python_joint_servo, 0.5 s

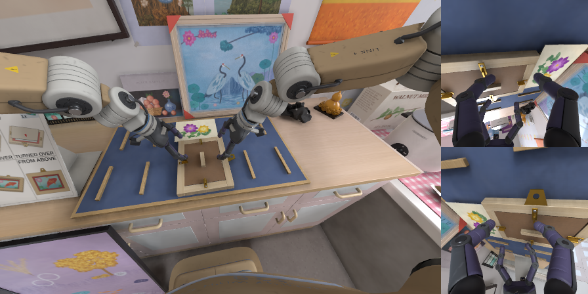R joints 118 24 -115 106 -43 2 3, 467 -74 69, 29 41 -86, -95 19 -24, 69, tips 0 -43 146, 0 43 147. L joints 120 18 -122 99 -35 8 1, 488 60 68, 28 -42 -86, 96 16 24, 68, tips 0 42 146, 0 -43 147. Torso joints 376. Base. Head -10 47. Camera 115 -14 444, 67 -12 -73, -17 -99 0
right.servo_j([2.058, 0.418, -2.007, 1.850, -0.743, 0.038, 0.047])
right.gripper.move(0.069)
right.move_thumb(0.000, -0.043, 0.146)
right.move_index(0.000, 0.043, 0.147)
left.servo_j([2.101, 0.321, -2.126, 1.725, -0.618, 0.135, 0.025])
left.gripper.move(0.068)
left.move_thumb(0.000, 0.042, 0.146)
left.move_index(0.000, -0.043, 0.147)
torso.move(0.376)
base.move(0.000, 0.000, 0.000)
head.move(-0.170, 0.820)

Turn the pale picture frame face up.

right.servo_j([2.054, 0.425, -2.044, 1.597, -0.730, 0.221, -0.136])
right.move_index(0.000, 0.042, 0.147)
left.servo_j([2.079, 0.333, -2.171, 1.443, -0.610, 0.349, -0.161])
left.move_index(0.000, -0.042, 0.146)
